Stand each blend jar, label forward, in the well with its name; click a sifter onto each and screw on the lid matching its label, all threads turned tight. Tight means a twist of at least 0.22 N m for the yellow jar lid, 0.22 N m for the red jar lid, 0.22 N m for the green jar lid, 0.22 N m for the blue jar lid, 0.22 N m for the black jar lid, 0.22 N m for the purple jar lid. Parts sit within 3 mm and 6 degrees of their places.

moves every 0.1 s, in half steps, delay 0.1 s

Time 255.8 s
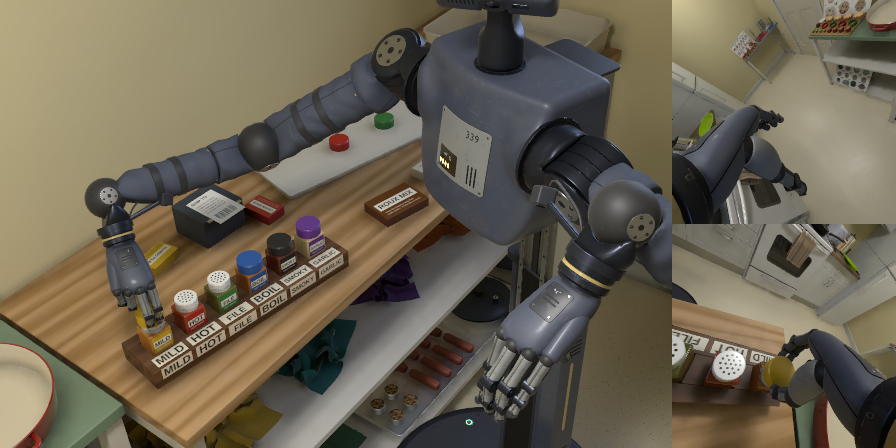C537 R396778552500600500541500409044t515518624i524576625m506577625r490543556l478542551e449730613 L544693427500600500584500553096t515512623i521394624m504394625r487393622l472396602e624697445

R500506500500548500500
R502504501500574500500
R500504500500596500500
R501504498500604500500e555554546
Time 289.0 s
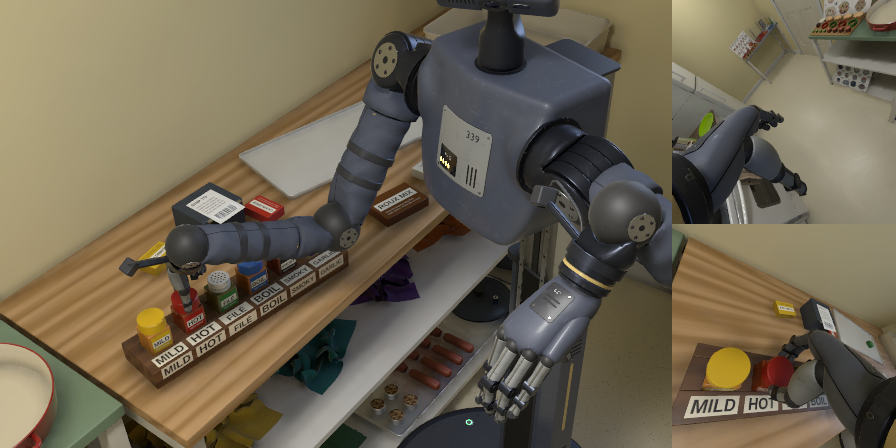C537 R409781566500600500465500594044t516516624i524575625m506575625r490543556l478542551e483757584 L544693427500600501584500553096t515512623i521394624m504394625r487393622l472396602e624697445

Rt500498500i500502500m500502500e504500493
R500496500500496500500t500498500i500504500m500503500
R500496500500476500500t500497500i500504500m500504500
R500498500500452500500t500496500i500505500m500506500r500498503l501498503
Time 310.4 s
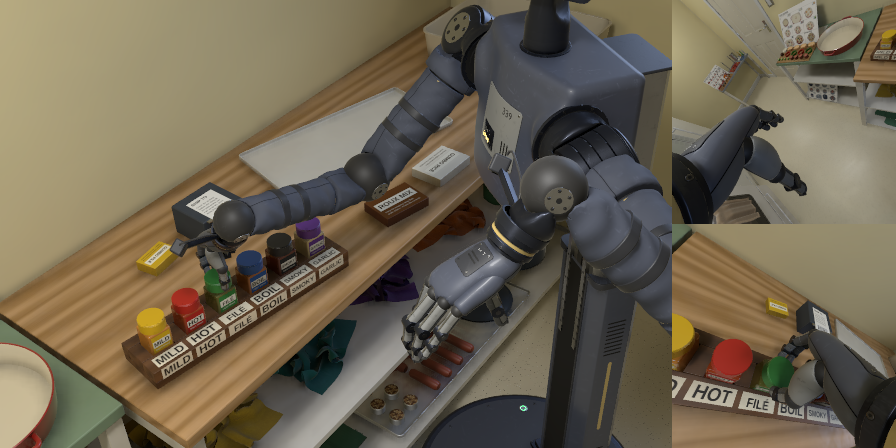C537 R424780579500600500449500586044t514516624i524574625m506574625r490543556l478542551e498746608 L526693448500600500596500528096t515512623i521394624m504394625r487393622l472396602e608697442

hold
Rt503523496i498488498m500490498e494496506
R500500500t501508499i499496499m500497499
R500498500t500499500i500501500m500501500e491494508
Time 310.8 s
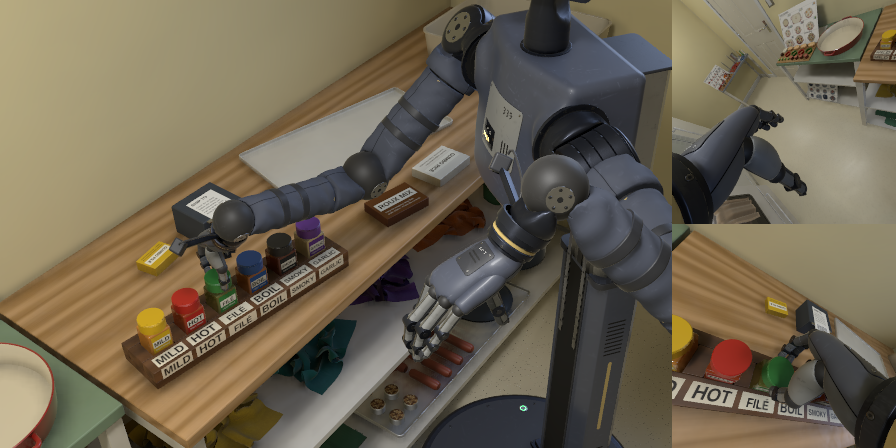C537 R424780579500600500449500586045t515515624i523575625m506574625r490543556l478542551e498745609 L526693448500600500596500528096t515512623i521394624m504394625r487393622l472396602e608697442

R500498500500496500500t500498500i500502500m500502500e492496512
R497496501500478500500t500497500i500503500m500503500e497508529
R498496499500452500500t500496500i500504500m500504500
R499498502500424500500t500496500i500506500m500506500r500500503l501498504
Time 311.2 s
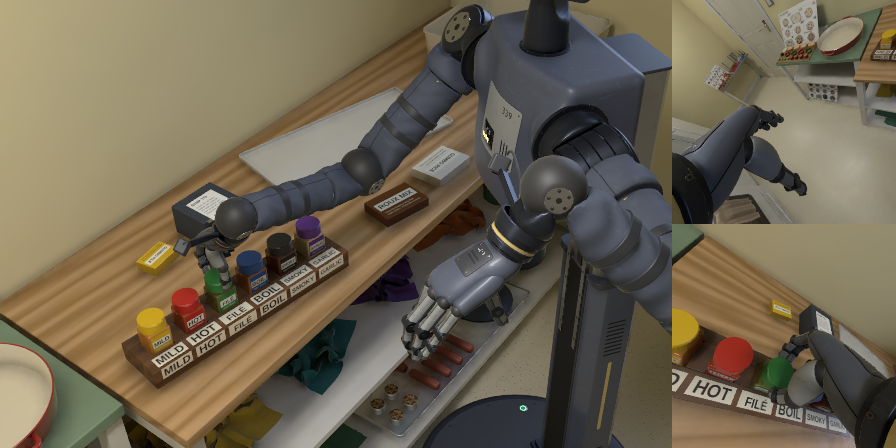C537 R423780579500600500435500576052t515512624i523579625m506578625r490543556l478542551e497747615 L526693448500600501596499528096t515512623i521394624m504394625r487393622l472396602e608697442

R499500502500400500500t500498500i500504500r500499504l500499503
R501500503500390500500r500498507l501498506
R500498500498390499500t500501500r500499504l500499503
R500498500498390499500r500501503l500500503
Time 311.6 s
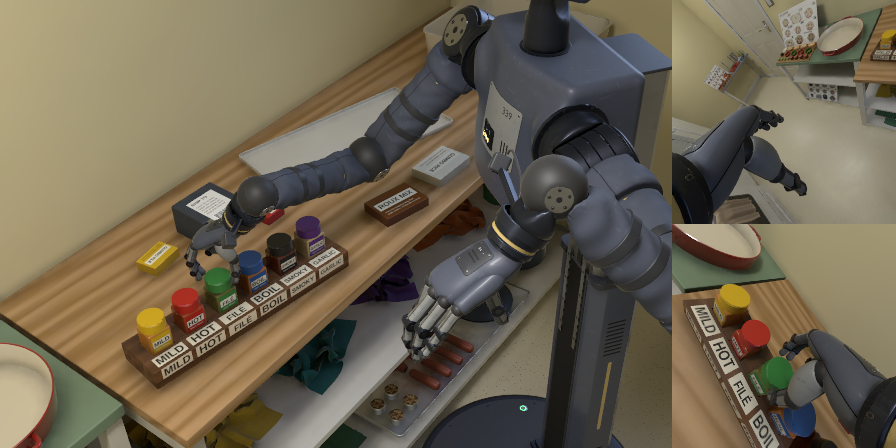C537 R423779579500600501400500507058t515510624i523582625m506583625r490541562l478540556e500751636 L526693448500600500596500528096t515512623i521394624m504394625r487393622l472396602e608697442

R500498500498388499500r500500502l500500502
R499498497498390499500r500500502
R498498499498394499500
R498498499498398499500r500500501l501500501
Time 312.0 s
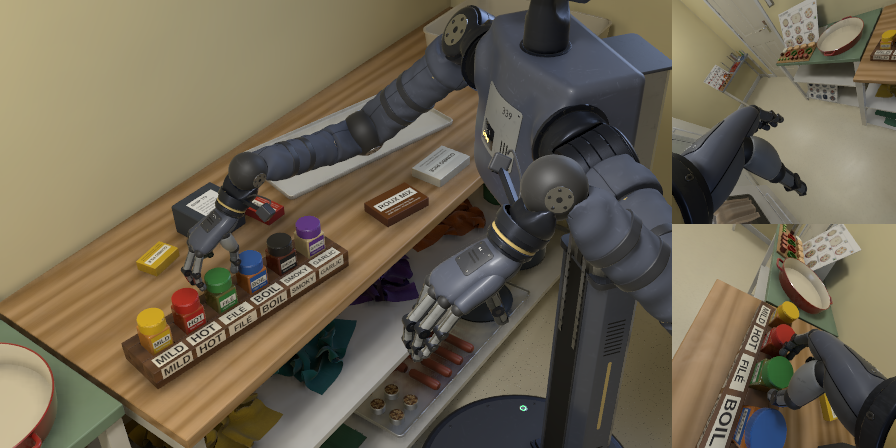C537 R424780579500600502428501431057t515510624i523582625m506583625r490541564l478540558e496743650 L526693448500600500596500528096t515512623i521394624m504394625r487393622l472396602e608697442

R498498499498398499500r500499501
R498498499496398499500
R498498499496396499500r500499501
R501498498498404499500
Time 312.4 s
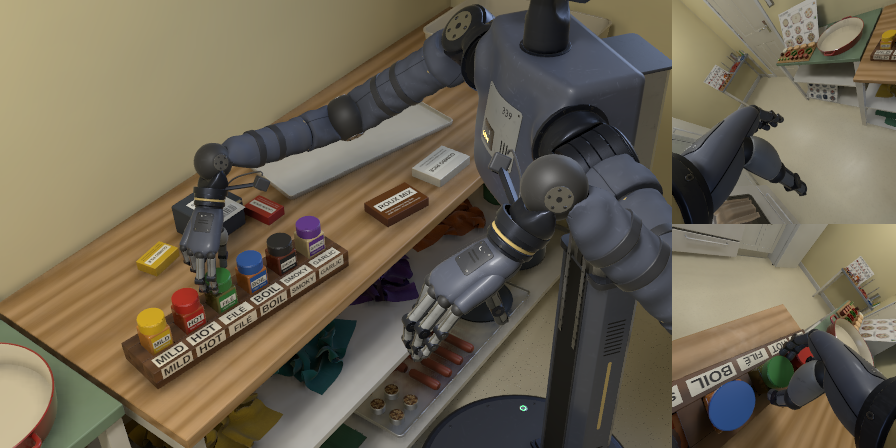C537 R424780579500600500497500400057t515510624i523582625m506583625r490540566l479540559e487734645 L526693448500600500596500528096t515512623i521394624m504394625r487393622l472396602e608697442

R501498498500420500500
R503498499500448500500
R502496501500478500500
hold
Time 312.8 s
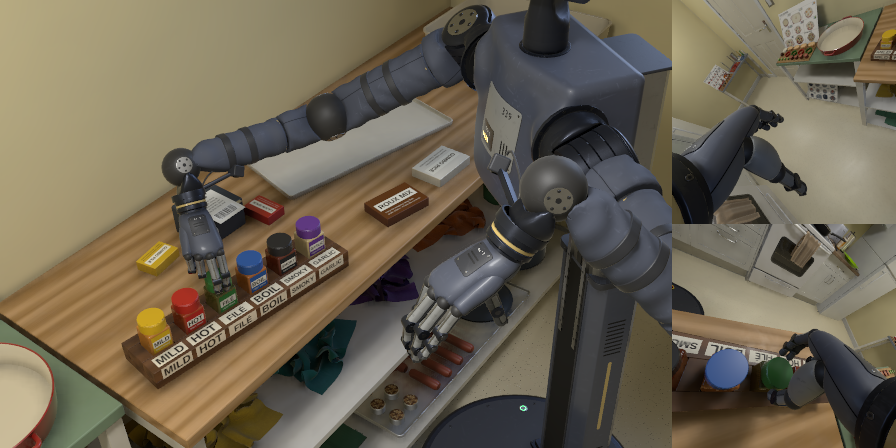C537 R424779578500600500537500407057t515510624i523582625m506583625r490540566l479540559e481727635 L526693448500600500596500528096t515512623i521394624m504394625r487393622l472396602e608697442

R499500502
hold
hold
hold
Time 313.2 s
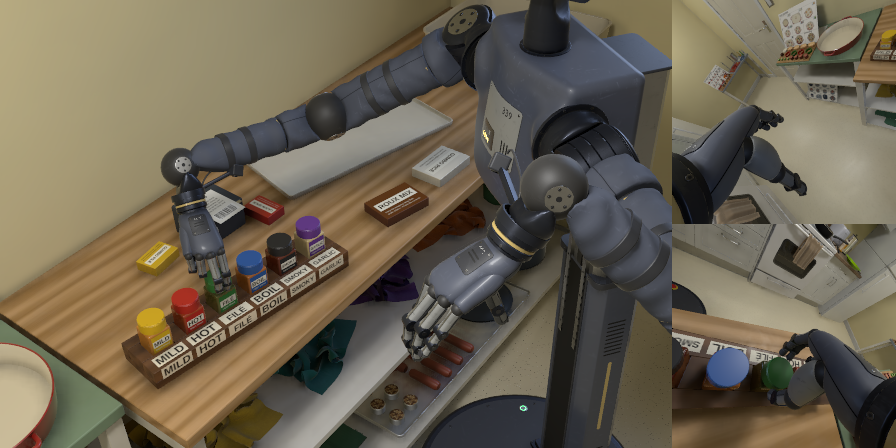C537 R424779578500600500537500407057t515510624i523582625m506583625r490540566l479540559e480727635 L526693448500600500596500528096t515512623i521394624m504394625r487393622l472396602e608697442

R497502501t500505500i500495500m500495500
hold
R499502502t500505500i500495500m500495500
R500502500t500504500i500495500m500495500
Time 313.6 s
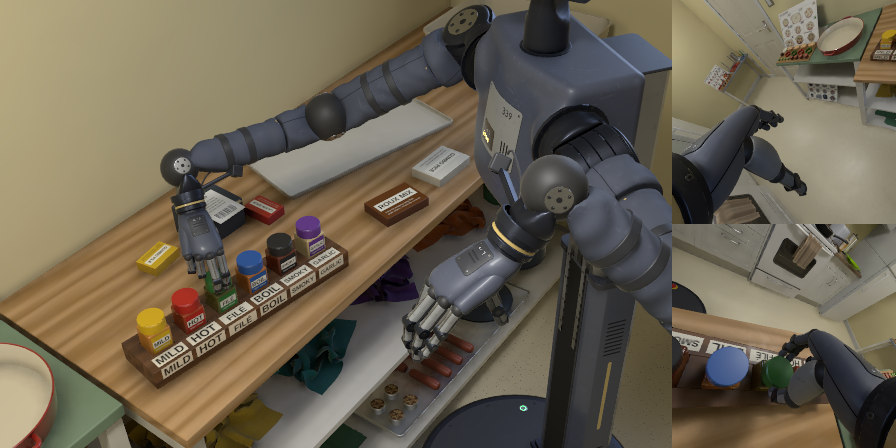C537 R423779578500600500537500407049t515514624i523578625m506578625r490540566l479540559e480727635 L526693448500600500596500528096t515512623i521394624m504394625r487393622l472396602e608697442

R500504500t500499500i501500500m500495500
Rt501505500i500498500m500498500
Rt501517497i499493499m500494498r500501498l500500498
R499504502500504500500t502528494i498487498m500489497r500500497
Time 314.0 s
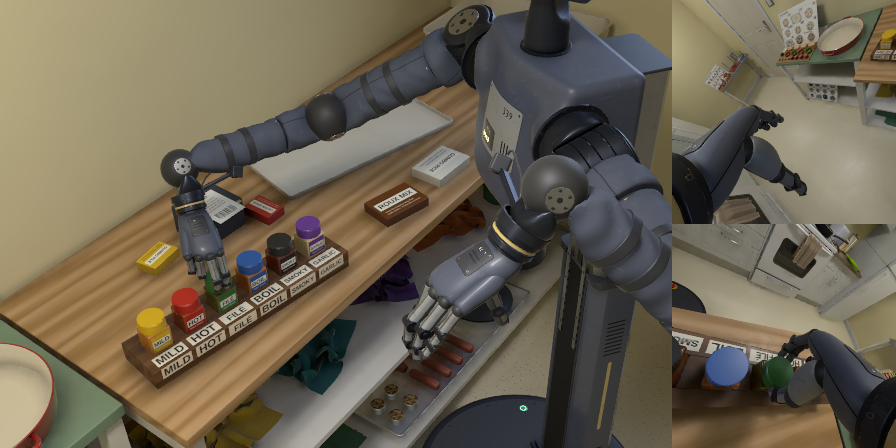C537 R423780578500600500537500407046t515515624i524577625m506576625r490540566l479540559e480727634 L526693448500600500596500528096t515512623i521394624m504394625r487393622l472396602e608697442

R500504500500524500500t502529493i499487497m500488496l501500497
R500504500500548500500t502529493i499484497m499485496r500500497
R500504500500574500500r500500497l501501498
R500504500500596500500l500500498e554556561
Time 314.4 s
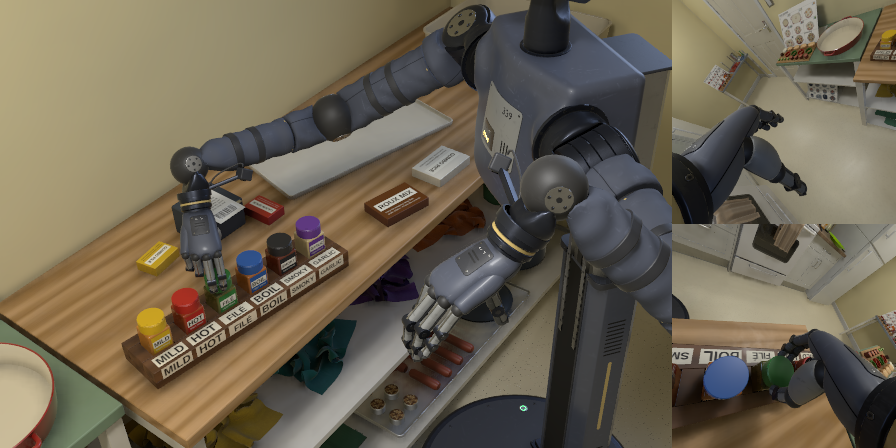C537 R423780578500600501504501400043t514517624i525575625m506575625r490540562l479540556e485733643 L526693448500600500596500528096t515512623i521394624m504394625r487393622l472396602e608697442

R500504500499604502500t503530492r500500497l500500498e568572531
R498504499499606502500e565570507
R498504499500608500500i498486497r500501497l500501498
R498504499500608500500
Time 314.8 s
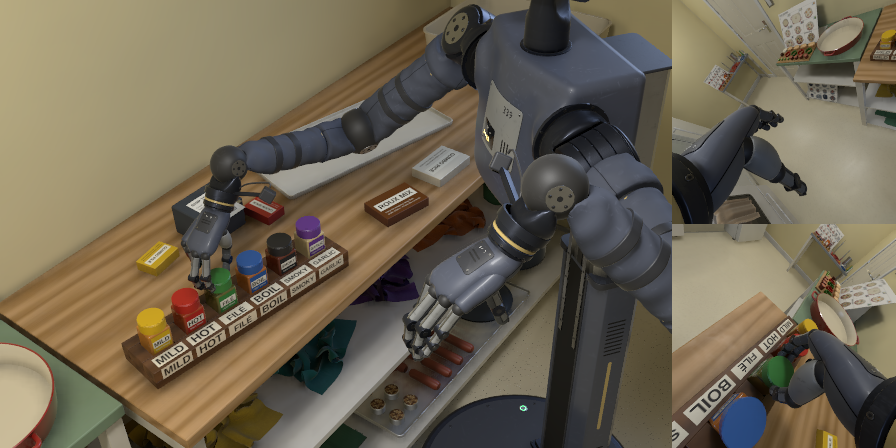C537 R423780579500600501432501427043t514517624i525575625m506575625r490540559l479540553e498746647 L526693448500600500596500528096t515512623i521394624m504394625r487393622l472396602e608697442

R498504499499610502500
R497504501499612502500t504530492r500501498l500501498
R497504501500612500500e513520416
R498504499500610500500e484494430
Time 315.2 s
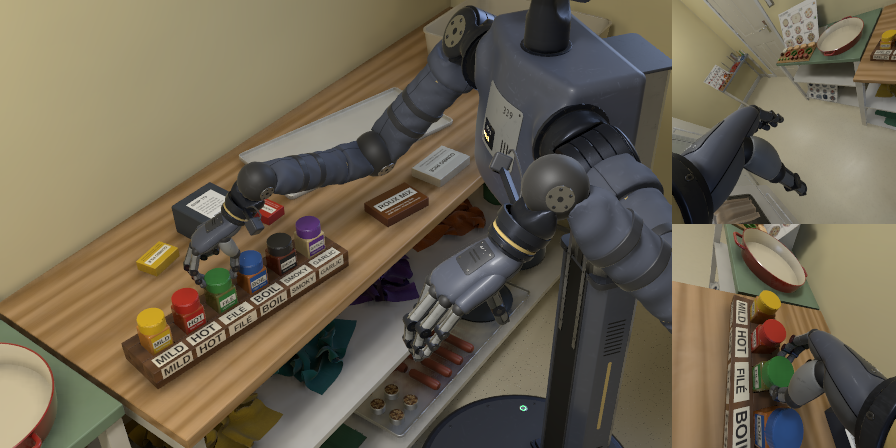C537 R423780579501600499400501501043t514516624i524575625m506575625r490541556l478542551e503753634 L526693448500600500596500528096t515512623i521394624m504394625r487393622l472396602e608697442

R496504499502608501500r499502499e473478427
R496504501502610501500
R497504501502602501500
R500504500502584501500t506530492
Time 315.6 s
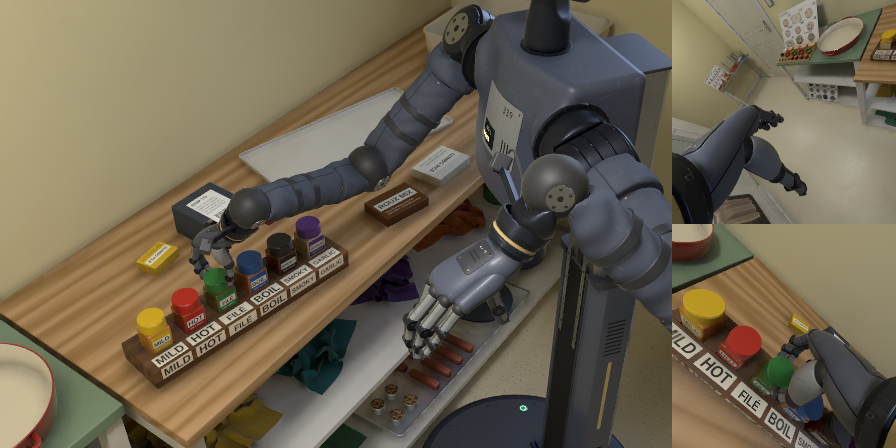C537 R423780579500600499430500572043t513516624i524575625m505575625r490543556l478542551e499748615 L526693448500600500596500528096t515512623i521394624m504394625r487393622l472396602e608697442

R500504500502554501500
hold
R497502501500506500500
hold
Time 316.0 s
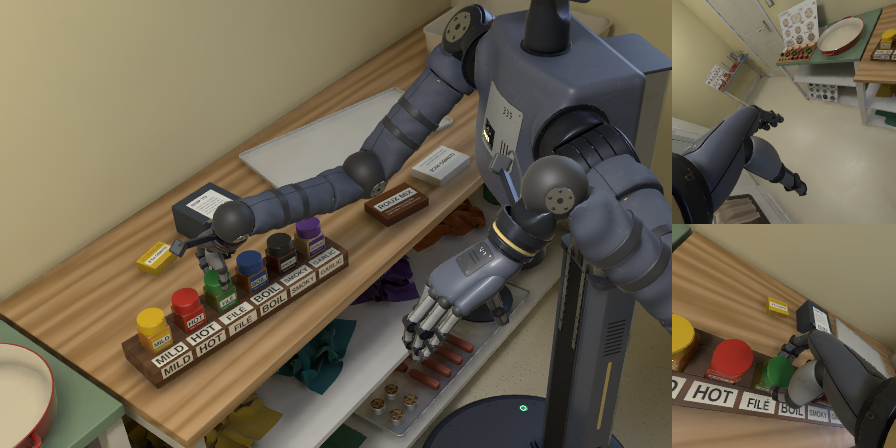C537 R423780579500600500449500586043t514516624i524575625m505575625r490543556l478542551e497745609 L526693448500600500596500528096t515512623i521394624m504394625r487393622l472396602e608697442

hold
Rt505529493m501487496
Rt502514498i499493499m500494499
R497500501t500499500i500501500m499500500
R497498501t500498500i500502500m499501500
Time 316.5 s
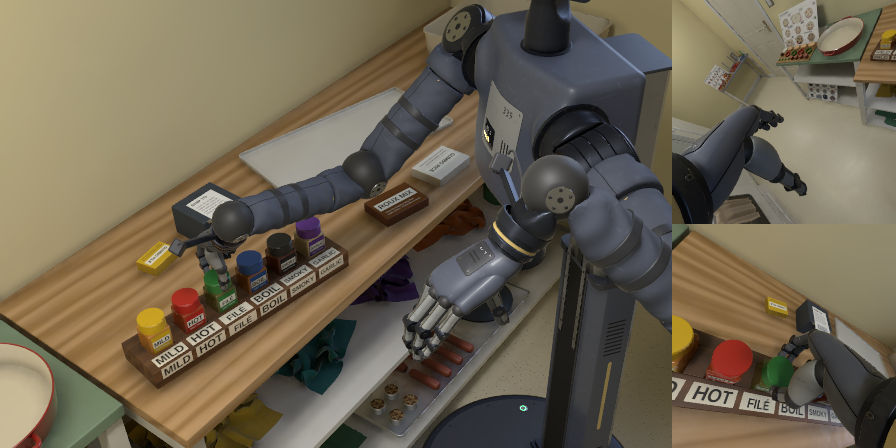C537 R423780579500600500450500586045t514515624i524575625m505575625r490543556l478542551e497745609 L526693448500600500596500528096t515512623i521394624m504394625r487393622l472396602e608697442

R498498499500496500500t500498500i500503500m500503500
R498498499500476500500t501498500i500504500m500504500
R500498500500452500500t501495500i500505500m501507500r500498502l500499502e507522550
R501500503500424500500t501497500m501505500r500499504l500499503
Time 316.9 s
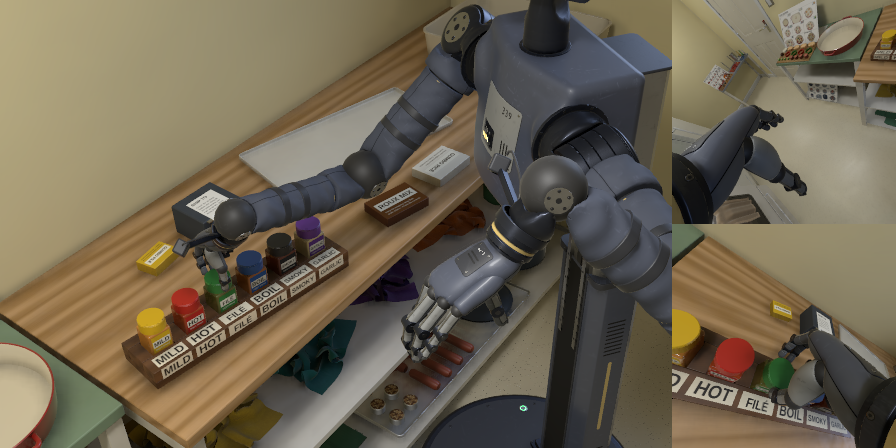C537 R423780579500600500435500576053t514511624i524580625m505580625r490543556l478542551e498747614 L526693448500600501596500528096t515512623i521394624m504394625r487393622l472396602e608697442

R499500502500400500500r500498507l501497504
R500500500498390499500t500501500i499501500l501499505e510514608
R501498498498388499500r500500504
R501498498500388500500r500500502l500500503
